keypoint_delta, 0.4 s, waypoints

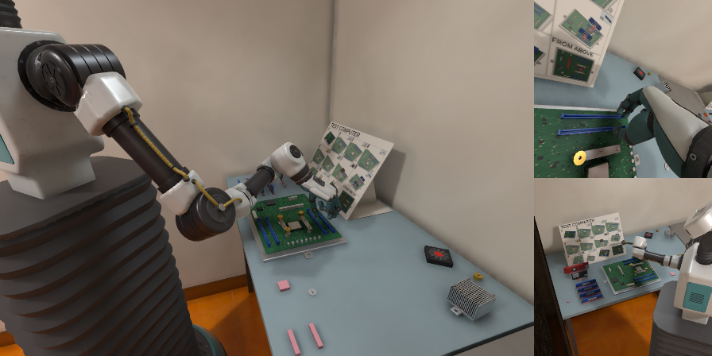R 157 432 670, 4 100 -1, 97 -4 -25, 24, tips 15 28 125, 24 66 125, 6 66 125, -10 40 66, -22 39 60. Base. Camera 510, -2 41 91, 100 6 0

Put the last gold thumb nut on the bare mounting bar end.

R499500500501501501501501500t500500500i500500500m500499500r500500500l501500499 B491487507
